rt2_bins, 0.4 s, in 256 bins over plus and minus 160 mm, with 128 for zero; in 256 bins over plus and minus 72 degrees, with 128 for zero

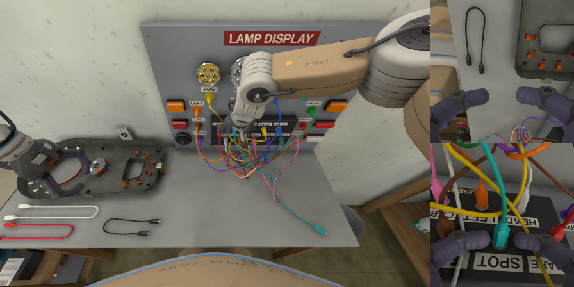R 512 -67 1031, 45 4 -89, -8 100 0, 24, tips 0 -20 130, 0 20 130. L 296 350 1070, 4 -29 -96, 99 13 0, 26, tips 0 22 130, 0 -21 131. Base. Head 0 50. Camera 94 3 1472, 63 0 -77, 0 -100 0

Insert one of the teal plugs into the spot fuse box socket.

0 99 128 146 128 133 141 193 128 125 128 128 131 128 128 128 128 128 128 128 202 128 128 128 128 128 128 128 128 128 128 128
